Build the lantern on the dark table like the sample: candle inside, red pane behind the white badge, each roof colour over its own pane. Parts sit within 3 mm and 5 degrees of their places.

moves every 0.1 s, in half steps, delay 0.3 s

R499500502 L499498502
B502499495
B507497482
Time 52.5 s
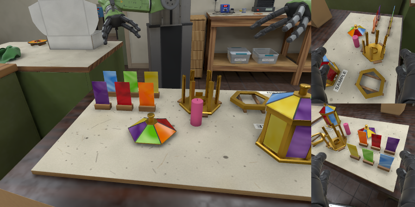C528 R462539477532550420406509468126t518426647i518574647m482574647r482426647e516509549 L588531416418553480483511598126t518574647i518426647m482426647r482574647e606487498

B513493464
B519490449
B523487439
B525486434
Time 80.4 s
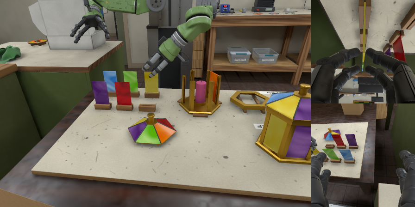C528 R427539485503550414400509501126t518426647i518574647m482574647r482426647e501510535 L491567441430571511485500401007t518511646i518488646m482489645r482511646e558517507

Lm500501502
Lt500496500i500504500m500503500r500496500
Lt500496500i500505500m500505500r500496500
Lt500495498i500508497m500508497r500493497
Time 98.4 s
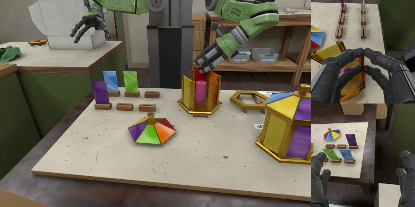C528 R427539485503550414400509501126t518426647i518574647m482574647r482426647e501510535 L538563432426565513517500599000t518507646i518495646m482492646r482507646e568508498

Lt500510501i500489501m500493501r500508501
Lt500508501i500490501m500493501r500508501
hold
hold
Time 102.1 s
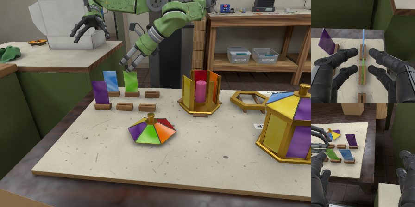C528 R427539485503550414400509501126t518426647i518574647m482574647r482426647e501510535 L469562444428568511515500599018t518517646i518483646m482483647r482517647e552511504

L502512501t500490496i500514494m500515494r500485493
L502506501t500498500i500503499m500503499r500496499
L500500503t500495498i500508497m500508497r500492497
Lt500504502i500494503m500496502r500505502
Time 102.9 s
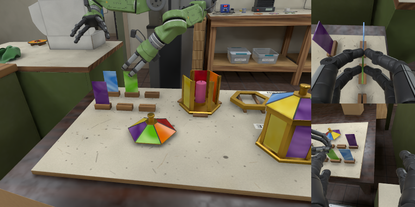C528 R427539485503550414400509501126t518426647i518574647m482574647r482426647e501509535 L470567444428568511515500599001t518510645i518493645m482491645r482509645e552511503

Lt500497499i500504499m500504499r500495499
Lt500490495i500515493m500517493r500483493
Lt500487493i500519490m500520491r500480491
Lt500495497i500508496m500507497r500493497
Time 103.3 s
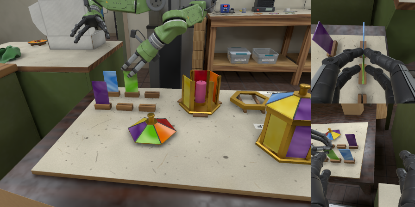C528 R427539485503550414400509501126t518426647i518574647m482574647r482426647e501509535 L470567444428568511515500599000t518507647i518493647m482488647r482511647e552511503

Lt500498499i500504498m500503499r500497499
L502496501i500503498
L502486501t500498499
L502472501
L502456501
L502444501500498500500
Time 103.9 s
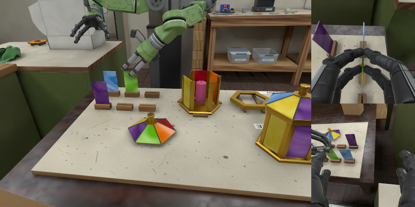C528 R427539485503550414400509501126t518426647i518574647m482574647r482426647e501509535 L470567444428568511515500599000t518507646i518494646m482492646r482507646e552511503

L510428498500492500500
L521418494500484500500
L539416486500474500500
L558422479502468501500
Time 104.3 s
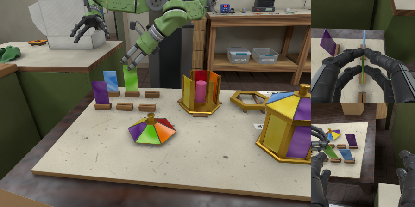C528 R427539485503550414400509501126t518426647i518574647m482574647r482426647e501509535 L470558443428568510514500599000t518507646i518494646m482492646r482508646e553509504

L574438472502464501500
L584452464500464500500t500498499
L589468461500464500500
L593480459500464500500i500503499
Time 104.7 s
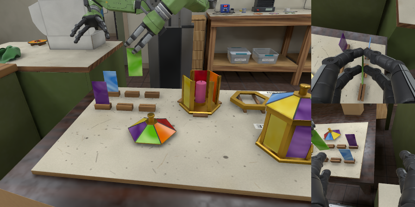C528 R427539485503550414400509501126t518426647i518574647m482574647r482426647e501509535 L478542440427568498497500600000t518507646i518494646m482492646r482508646e557507510

L595490460500462500500
L596494459498462499500
L596498459498462499500
L596500459500462500500
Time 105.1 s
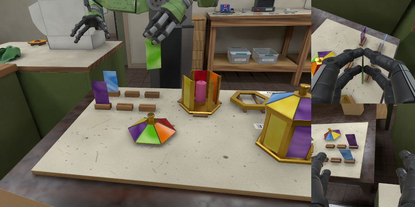C528 R427539485503550414400509501126t518426647i518574647m482574647r482426647e501509535 L497534431430568479471500596000t518507646i518494646m482492646r482508646e561506517

L590502459500464500500
L586502461500466497500
L580502466500468497500
L571502469498472499500
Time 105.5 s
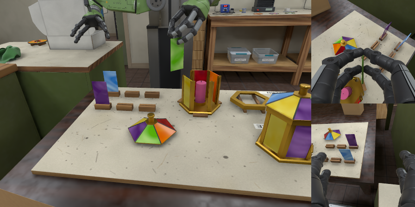C528 R427539485503550414400509501126t518426647i518574647m482574647r482426647e501509535 L517533422438568460446499584000t518507646i518494646m482492646r482508646e563505522

L562502474500478500500
L554502477500484500500
L544502482498490499500
L536502486498494499500
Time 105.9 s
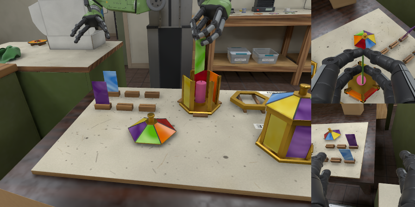C528 R427539485503550414400509501126t518426647i518574647m482574647r482426647e501509535 L534533414449568447428500570000t518507646i518494646m482492646r482508646e562505522

L525506490501496498500i500504499
L516510493
L510508498
L503506500i500504498
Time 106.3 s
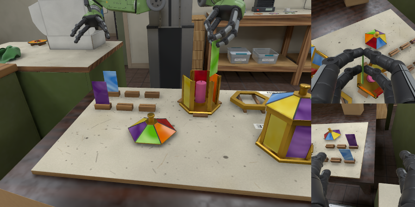C528 R427539485503550414400509501126t518426647i518574647m482574647r482426647e501509535 L544533409453568443423500563000t518507646i518494646m482492646r482508646e563505520

hold
hold
hold
hold
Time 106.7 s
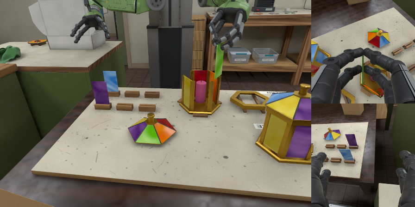C528 R427539485503550414400509501126t518426647i518574647m482574647r482426647e501509535 L547535408454568443422500563000t518507646i518494646m482492646r482508646e563506518

hold
hold
hold
hold
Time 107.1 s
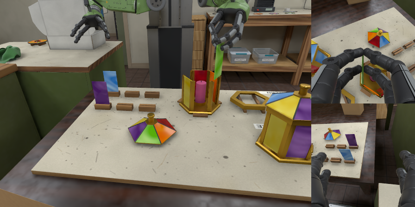C528 R427539485503550414400509501126t518426647i518574647m482574647r482426647e501509535 L547536408454568443422500563000t518507646i518494646m482492646r482508646e563506518

hold
hold
hold
hold
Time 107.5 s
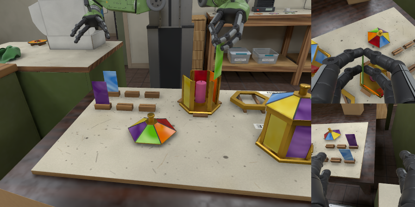C528 R427539485503550414400509501126t518426647i518574647m482574647r482426647e501509535 L547536408454568443422500563000t518507646i518494646m482492646r482508646e563506518

Li500503499
hold
L499502504
L499508504
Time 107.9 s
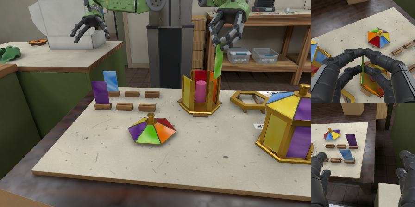C528 R427539485503550414400509501126t518426647i518574647m482574647r482426647e501509535 L547536408454568443422500563000t518507646i518494646m482492646r482508646e563506518

L497512503
L499514502
L499518502
L500522503
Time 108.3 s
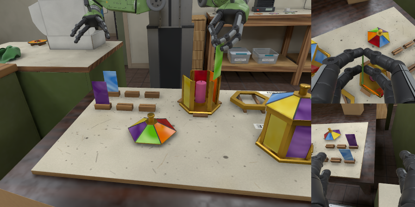C528 R427539485503550414400509501126t518426647i518574647m482574647r482426647e501509535 L547536408454568443422500563000t518507646i518494646m482492646r482508646e563506519

L499532502
L499548502
L499564502
L500574503
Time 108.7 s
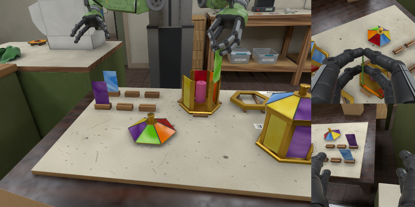C528 R427539485503550414400509501126t518426647i518574647m482574647r482426647e501509535 L546540408454568443422500563000t518507646i518494646m482492646r482508646e563507519

L500572503
L502560501
L500544503
L500528503
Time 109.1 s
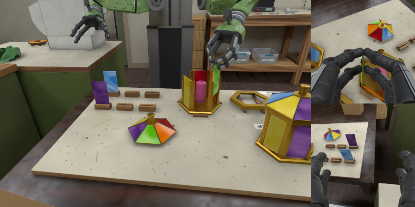C528 R427539485503550414400509501126t518426647i518574647m482574647r482426647e501509535 L546554408454568443422499563000t518507646i518494646m482492646r482508646e563509520

L500516503t500499499i500502499m500503499r500497499
Lt500503500i500497500m500499500r500502500
Lt500508500i500491500m500494500r500507500
Lt500509501i500490501m500493501r500508501
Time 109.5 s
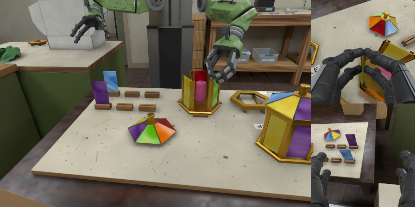C528 R427539485503550414400509501126t518426647i518574647m482574647r482426647e501509535 L546564408454568443422500563000t518507646i518494646m482492646r482508646e563511519

Lm500493501
Lr500504500
Lt500501500i500499500m500498500
Lt500499500
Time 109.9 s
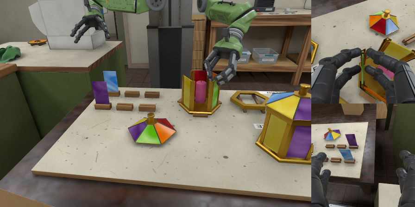C528 R427539485503550414400509501126t518426647i518574647m482574647r482426647e501509535 L547565408454568443422500563010t518514646i518488646m482488646r482513646e563511519

Lt500499500
hold
hold
hold
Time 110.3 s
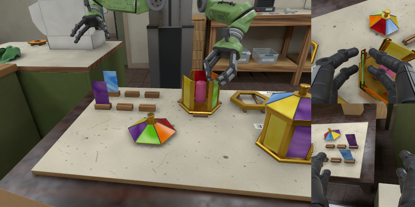C528 R427539485503550414400509501126t518426647i518574647m482574647r482426647e501509535 L547565408454568443422500563017t518517647i518484647m482484647r482516646e563511519

L499484502
L497470500
L485466503500502500500
L466470505499504502500t500501500i500499500
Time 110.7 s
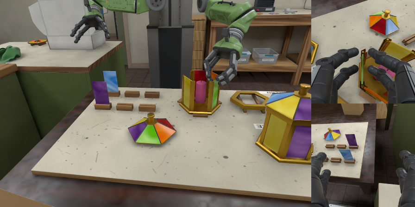C528 R427539485503550414400509501126t518426647i518574647m482574647r482426647e501509535 L547565408454568443422500563016t518516647i518484647m482484647r482516646e563511519

L441480507499512502500
L417492511499522502500
Re500498500 L402498510499528502500e499508483
L396500511499534502500m500499500
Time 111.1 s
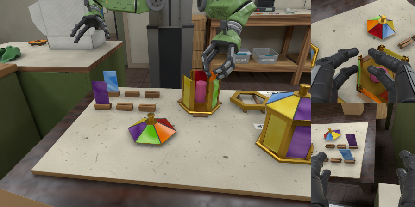C528 R427539485503550414400509501126t518426647i518574647m482574647r482426647e501509535 L543558409453568444423500564016t518516647i518484647m482484647r482516646e563510520

L393500511500536503500
L395498512500536503500
L395498512500536503500
L393498511500538503500t500501500i500499500r500501500
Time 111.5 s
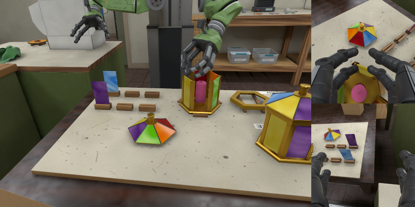C528 R427539485503550414400509501126t518426647i518574647m482574647r482426647e501509535 L523558411443567453436500577017t518517647i518483647m482484647r482516646e562511517

L393498511500538503500
L395498512499536502500
L395500512499536502500
L393498511499536504500
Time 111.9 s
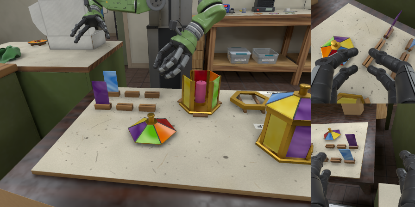C528 R427539485503550414400509501126t518426647i518574647m482574647r482426647e501508535 L500558413432567470459499591018t518517647i518483647m482483647r482517646e559510507

L396498511500536503500
L395498512500536503500
L396498511499536502500
L399498511499532502500
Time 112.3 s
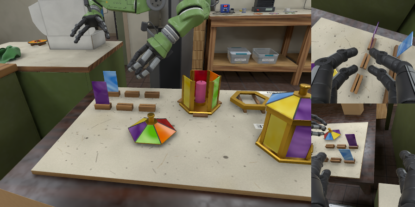C528 R427539485503550414400509501126t518426647i518574647m482574647r482426647e501508535 L477558416425566488484499599019t518518647i518483647m482483647r482517646e552508495

L413500510499522502500
L433504508499512502500
L461510506
L483512504
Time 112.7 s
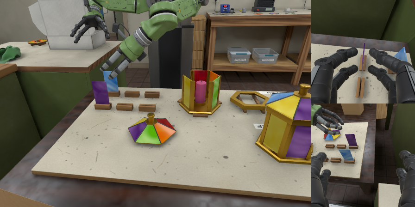C528 R427539485503550414400509501126t518426647i518574647m482574647r482426647e501508535 L455558419424565507509500600019t518518647i518483647m482483647r482517646e539501480

L497510503500500500500
hold
hold
hold
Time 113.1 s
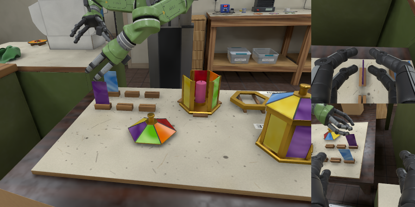C528 R426539485503550414400509501126t518426647i518574647m482574647r482426647e501508534 L444560420424564511515500599019t518518647i518483647m482483647r482517646e532496475

hold
hold
L503506503
L504516501t500497500i500503500m500503500r500498500
L504522501t500494500i500505500m500505500r500496500
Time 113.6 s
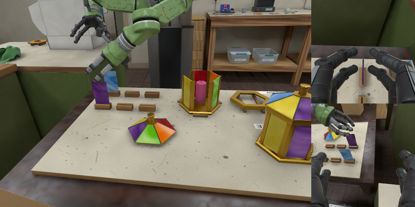C528 R426539485503550414400509501126t518426647i518574647m482574647r482426647e501508535 L444561420424564512515500599019t518518647i518483647m482483647r482517646e532496474

L504524501t500495500i500505500r500496500
L502518501t500497499i500504499m500504499r500497499
L500512503t500491497i500513495m500513495r500488496
L500506503t500499500i500501500m500501500r500498500
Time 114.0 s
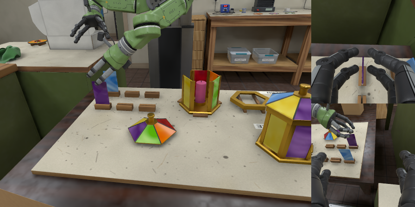C528 R427539485503550414400509501126t518426647i518574647m482574647r482426647e501508535 L445564420424564512515500599012t518514647i518485647m482486647r482515646e531496473

L502500501t500501501m500498501
Lm500495502r500503502
Lt500498500i500501501m500500501r500500501
Lt500495500i500505500m500504500r500496500
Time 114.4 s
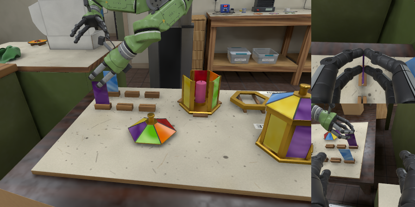C528 R427539485503550414400509501126t518426647i518574647m482574647r482426647e501508535 L445567420424564512515500599001t518509646i518492645m482492645r482510645e531495472

Lm500505500r500495500
Lt500495500i500505500m500505500r500495500
Lt500499500i500501500m500501500r500499500
Lt500494497i500510496m500509496r500491496
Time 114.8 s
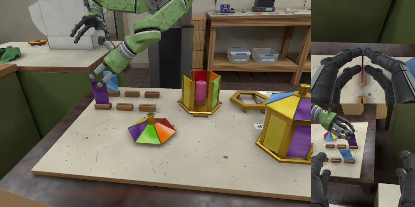C528 R427539485503550414400509501126t518426647i518574647m482574647r482426647e501508535 L445567420424564511515500599000t518508646i518492647m482491647r482509646e531495472

Lt500497498i500506497m500505497r500495497
hold
Lr500496498
L502496501
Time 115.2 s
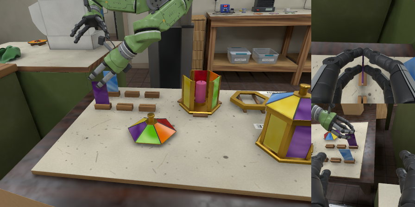C528 R427539485503550414400509501126t518426647i518574647m482574647r482426647e501508535 L445567420424565512515500599000t518506647i518494647m482492647r482508647e531495472

L502484501
L502470501
L503454503
L505442504t500498499i500504498
L513426500
L527414497
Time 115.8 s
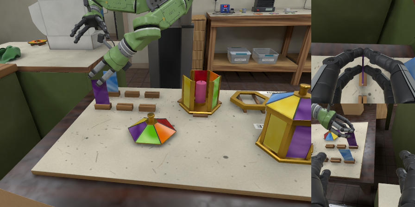C528 R426539485503550414400509501126t518426647i518574647m482574647r482426647e501508535 L445564420424565511515500599000t518506646i518494647m482492646r482508646e531496473

L548414493
L567424492
L585440486
L595454484
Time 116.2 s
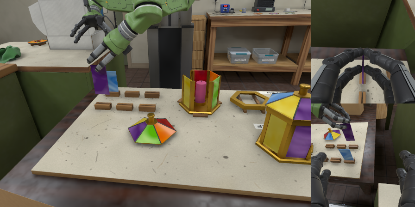C528 R426539485503550414400509501126t518426647i518574647m482574647r482426647e501508535 L447549419424565511515500599000t518507647i518494646m482492646r482508646e535496477

L601468484
L605478485e541504501
L605488485e541504498
L605494485i500503498e538500496
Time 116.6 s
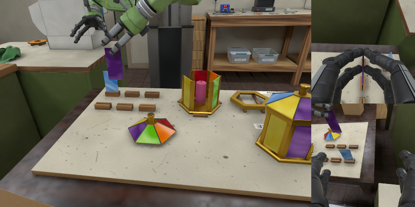C528 R427539485503550414400509501126t518426647i518574647m482574647r482426647e501508535 L464536416424565511514500599000t518507646i518494646m482492646r482508646e544496480

L607496483e538498493
L608498485
L607500483
L607500483
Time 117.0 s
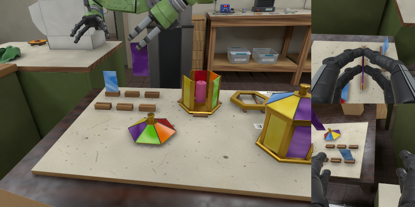C528 R427539485503550414400509501126t518426647i518574647m482574647r482426647e501508535 L486533413424564511515500599000t518507646i518494646m482492646r482508646e552497481

L607500483
L602500485
L594500486
L581500488
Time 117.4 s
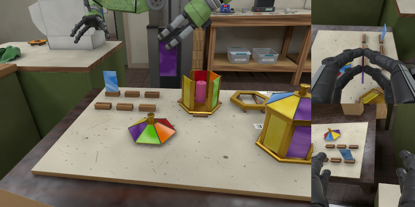C528 R427539485503550414400509501126t518426647i518574647m482574647r482426647e501508535 L509533409424564511515500599000t518506646i518493646m482492646r482508646e560496479

L558506494
L534510497
L514510499
L504508501
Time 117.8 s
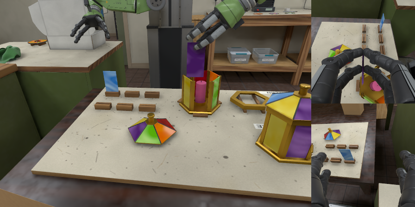C528 R427539485503550414400509501126t518426647i518574647m482574647r482426647e501508535 L529533406424564511515500599000t518506646i518493646m482492646r482508646e568493475

hold
hold
hold
hold
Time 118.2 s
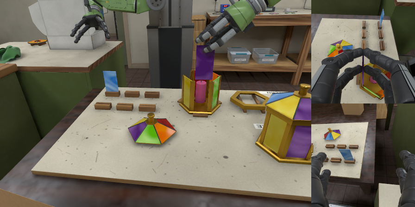C528 R427539485503550414400509501126t518426647i518574647m482574647r482426647e501508535 L534535405424564512515500599000t518506646i518493646m482492646r482508646e570492474

hold
hold
Li500504498
hold
